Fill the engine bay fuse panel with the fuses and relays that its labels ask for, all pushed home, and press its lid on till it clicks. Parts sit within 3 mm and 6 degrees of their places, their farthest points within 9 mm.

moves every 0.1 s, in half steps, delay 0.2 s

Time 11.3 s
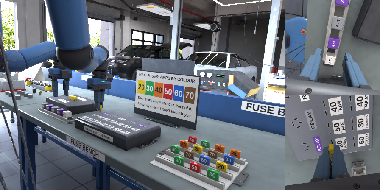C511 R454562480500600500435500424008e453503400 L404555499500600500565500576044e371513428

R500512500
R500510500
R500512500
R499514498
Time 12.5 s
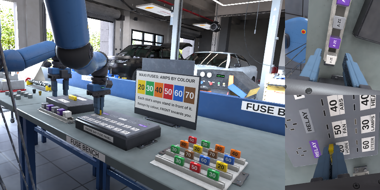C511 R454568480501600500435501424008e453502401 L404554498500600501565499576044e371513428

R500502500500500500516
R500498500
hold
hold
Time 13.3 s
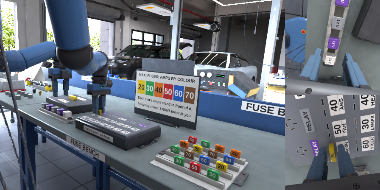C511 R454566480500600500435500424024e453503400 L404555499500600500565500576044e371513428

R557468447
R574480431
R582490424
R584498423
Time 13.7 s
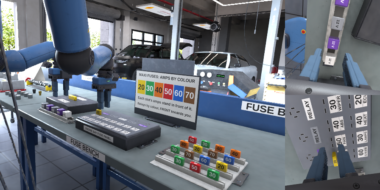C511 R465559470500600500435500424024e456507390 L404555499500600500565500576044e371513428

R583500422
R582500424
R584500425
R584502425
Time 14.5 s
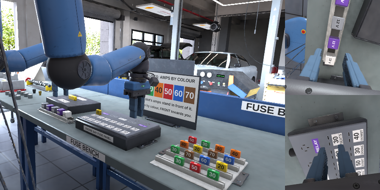C511 R501559436500600500435500424024e459512369 L404555499500600500565500576044e371513428

R584500425
R584500425
R584500425
R584500423
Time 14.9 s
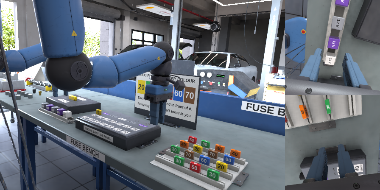C511 R520559419500600501435500424024e461512366 L404555499500600500565500576044e371513428

R584504423
R586510425
R583518429
R567532441
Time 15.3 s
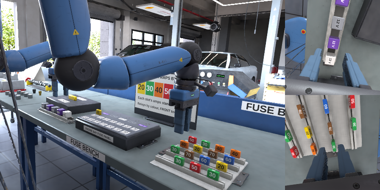C511 R538560403500600501435500424024e467511366 L404555499500600500565500576044e371513428

R548546459
R526542478
R508530494
R500514500
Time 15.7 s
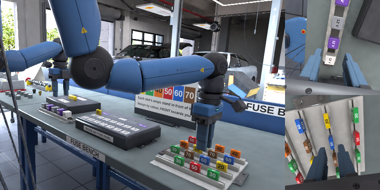C511 R549568393500600500435500424024e473510366 L404555499500600500565500576044e371513428

R499504502
hold
hold
hold
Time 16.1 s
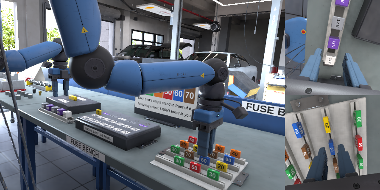C511 R549570393500600500435500424024e473510366 L404555499500600500565500576044e371513428

hold
R501514498
R502526499
R500524500
R500516500500500500476
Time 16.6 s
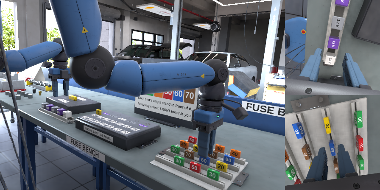C511 R549572393500600500435500424024e474510366 L404555499500600500565500576044e371513428

R500510500
R500506500
hold
hold
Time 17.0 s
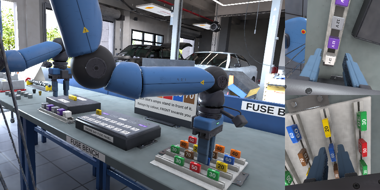C511 R549575393500600500435500424009e474510366 L404555499500600500565500576044e371513428

hold
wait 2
R500484500
R498464501
R485440510
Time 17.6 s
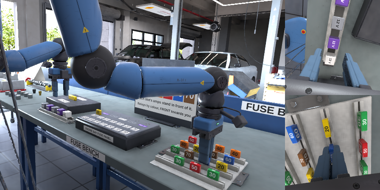C511 R549575393500600500435500424008e474510366 L404555499500600500565500576044e371513428

R467426524
R444434541
R426454555
R418472561
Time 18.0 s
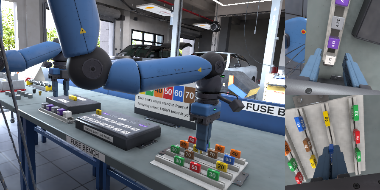C511 R544562397501600500435501424008e469511366 L404555499500600500565500576044e371513428

R415486564
R413494564
R413498564
R413500564
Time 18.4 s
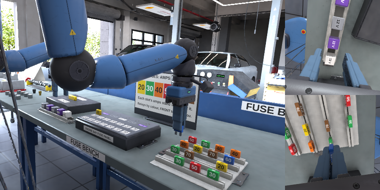C511 R526556410501600500435500424008e461512365 L404555499500600500565500576044e371513428

R413502564
R414500566
R412502566
R412502566
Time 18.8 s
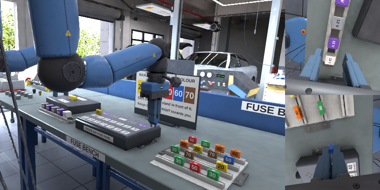C511 R507556424501600500435500424008e457513364 L404555499500600500565500576044e371513428

R413500564
R413500564
R412500566
R412500566
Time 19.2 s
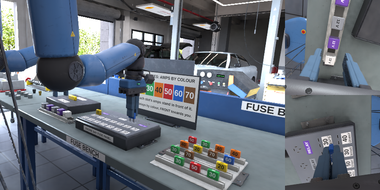C511 R488556438501600500435500424008e456512367 L404555499500600500565500576044e371513428

R412500566
R412502566
R414502566
R414502566
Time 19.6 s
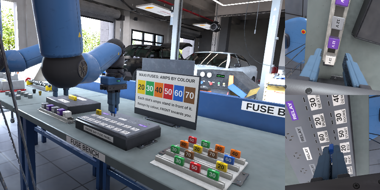C511 R469556452501600500435500424008e455511376 L404555499500600500565500576044e371513428

R415504562
R428514553
R444522541
R469526523
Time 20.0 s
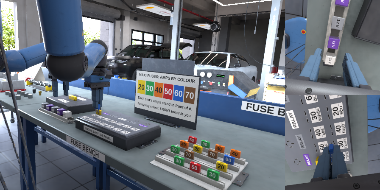C511 R451557466501600500435500424008e452508388 L404555499500600500565500576044e371513428

R490522508
R500514500
hold
hold
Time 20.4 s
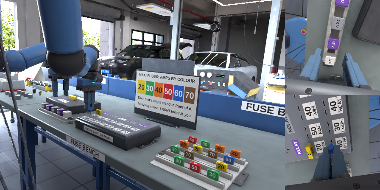C511 R445563470500600500435500424008e450507391 L404555499500600500565500576044e371513428

hold
R500504500
R500510500
R501514498
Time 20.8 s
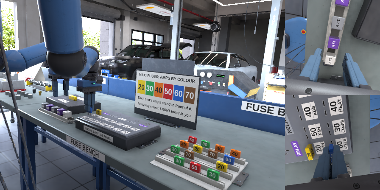C511 R446563470500600500435500424008e450507390 L404555499500600500565500576044e371513428

R501514498
R500518500
R500524500
R500526500
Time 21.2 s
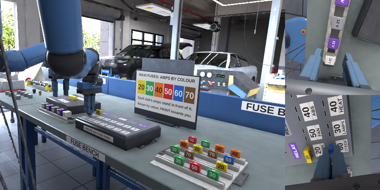C511 R446566470500600500435500424008e451507390 L404555499500600500565500576044e371513428

R500530500
hold
hold
hold
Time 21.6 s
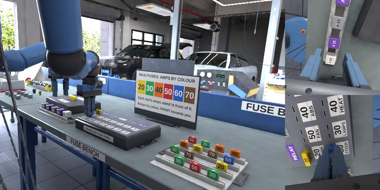C511 R446568470500600500435501424008e451507391 L404554498500600501565499576044e371513428

R500514500
R500502500500500500516
R500498500
hold
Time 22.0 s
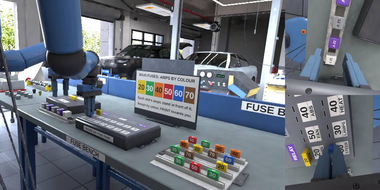C511 R446568470500600500435500424008e451507390 L404555499500600500565500576044e371513428

hold
R501496498
R501480498
R509466496
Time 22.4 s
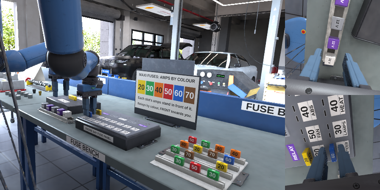C511 R446567470500600500435500424024e451507390 L404555499500600500565500576044e371513428

R537464487
R569470475
R590480466
R597490461
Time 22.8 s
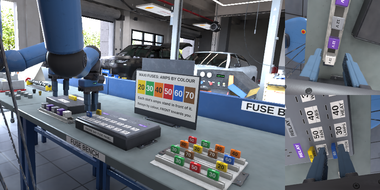C511 R451561468500600500435501424024e453508387 L404555499500600500565500576044e371513428

R599496462
R601500463
R601500463
R599500462
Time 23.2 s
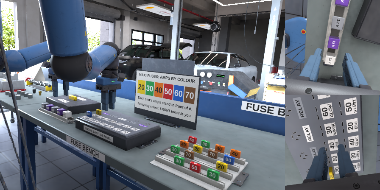C511 R473559460500600500435500424024e458510381 L404555499500600500565500576044e371513428

R601500463
R601500463
R601500463
R601500463
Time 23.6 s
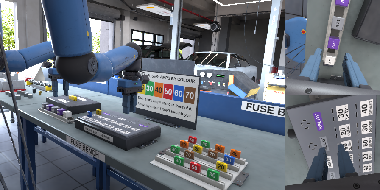C511 R495559452500600500435500424024e463510379 L404555499500600500565500576044e371513428

R601500463
R601498463
R601500463
R601504463
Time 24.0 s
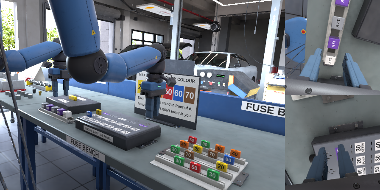C511 R517559443500600500435500424024e470509380 L404555499500600500565500576044e371513428

R598512464
R594520465
R576532472
R551542480
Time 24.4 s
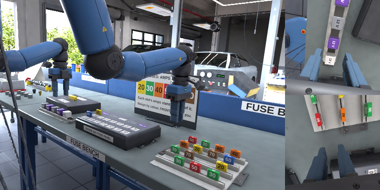C511 R539561435500600500435500424024e481505382 L404555499500600500565500576044e371513428

R525538490
R507528498
R498514501
hold
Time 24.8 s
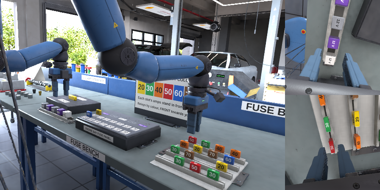C511 R549569431500600500435500424024e485503383 L404555499500600500565500576044e371513428

hold
hold
R502514501
R501526502
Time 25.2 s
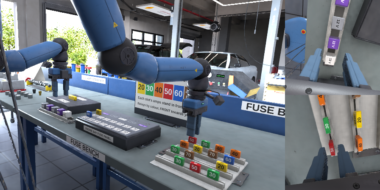C511 R549570431500600500435500424024e485503383 L404555499500600500565500576044e371513428

R501524502
R500516500500500500476
R499510498
R498506499
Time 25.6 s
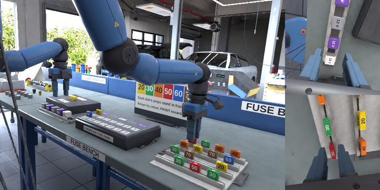C511 R549574432500600500435500424024e486503384 L404555499500600500565500576044e371513428

R500502500
hold
hold
hold
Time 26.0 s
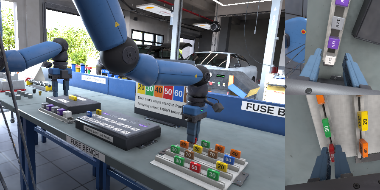C511 R549576432500600500435500424008e486503384 L404555499500600500565500576044e371513428

hold
hold
R500482500
R496460501
R479438509
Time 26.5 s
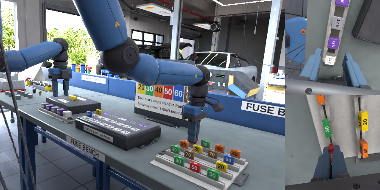C511 R549574431500600500435500424008e486503384 L404555499500600500565500576044e371513428

R460426518
R434436530
R413456541
R403474545
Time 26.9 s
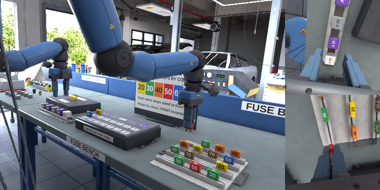C511 R541560435501600500435501424008e480505383 L404555499500600500565500576044e371513428

R403486547
R401494546
R401498546
R401500546
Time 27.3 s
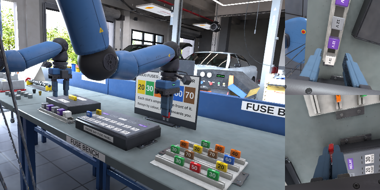C511 R519556446501600500435501424008e471508383 L404555499500600500565500576044e371513428

R400502548
R400500548
R401500546
R401500546
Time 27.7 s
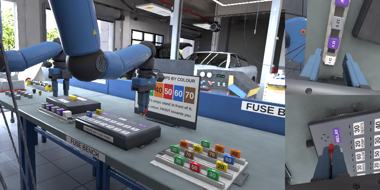C511 R497556456501600500435500424008e464509384 L404555499500600500565500576044e371513428

R402500549
R403502547
R405506545
R418514538
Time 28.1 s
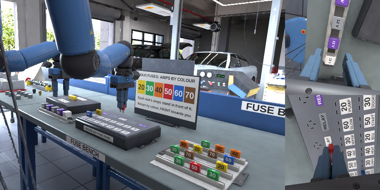C511 R475557466501600500435500424008e459508389 L404555499500600500565500576044e371513428

R436522531
R464526517
R488524505
R501514498
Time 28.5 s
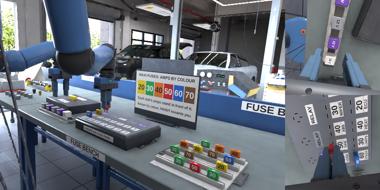C511 R461561473501600500435500424008e455506394 L404555499500600500565500576044e371513428

hold
hold
hold
R499506502
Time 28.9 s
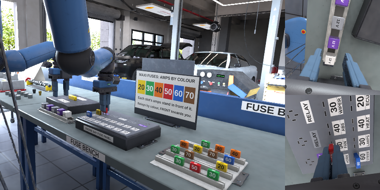C511 R461563473500600500435500424008e455506393 L404555499500600500565500576044e371513428

R499510502
R499512502
R500516500
R500518500
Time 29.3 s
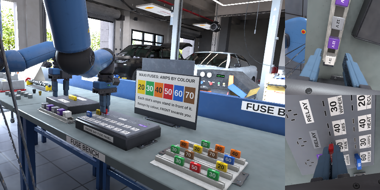C511 R461565473500600500435500424008e455506394 L404555499500600500565500576044e371513428

R500522500
R500526500
R500530500
R500526500
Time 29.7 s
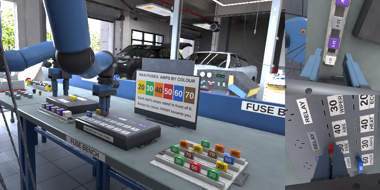C511 R461568473500600500435501424008e455506394 L404554499500600501565499576044e371513428

hold
hold
R500514500
R500502500500500500516
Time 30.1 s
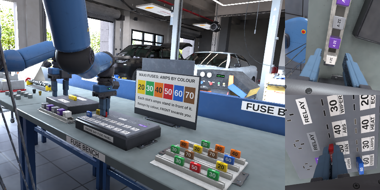C511 R461568473500600500435500424008e455506394 L404554498500600501565499576044e371513428

R500498500
hold
hold
hold
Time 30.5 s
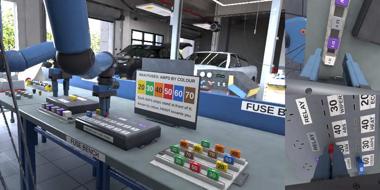C511 R461568473500600500435500424008e455506393 L404555499500600500565500576044e371513428

hold
R500498500
R502482499
R506466493
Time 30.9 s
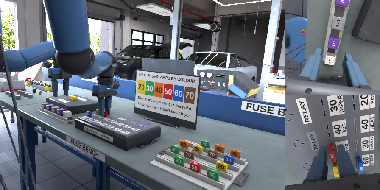C511 R461567473500600500435500424024e455506394 L404555499500600500565500576044e371513428

R528462474
R550468453
R566480439
R574490431
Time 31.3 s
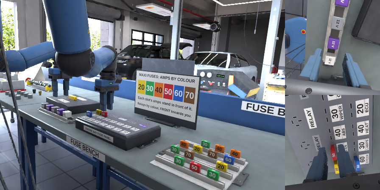C511 R467560468500600500435501424024e456508389 L404555499500600500565500576044e371513428

R577496427
R575500429
R575500429
R574500431
